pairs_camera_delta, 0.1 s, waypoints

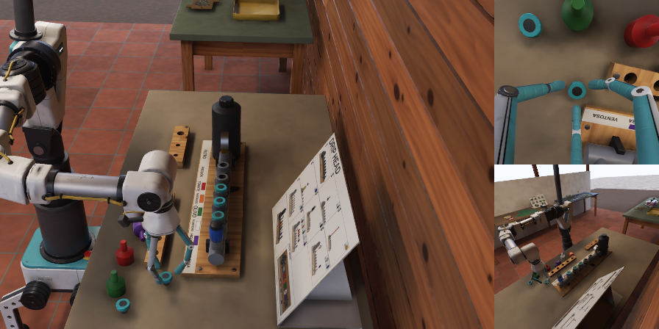R -197 257 1351, -3 83 56, 31 -53 79, 44, tips 0 -28 200, 25 14 200, -24 14 199. Base. Camera 1024, 2 -83 -56

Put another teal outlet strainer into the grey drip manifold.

position x=-1 y=+12 z=+9 rotation rx=+0.0 ry=+0.6 rz=+0.2 grip=-1 thumb thumb_x=+0 thumb_y=+0 thumb_z=+0 index index_x=+0 index_y=+0 index_z=+0 middle middle_x=+0 middle_y=+0 middle_z=+0 | base forward=+0 left=+0 turn_left=+0.0
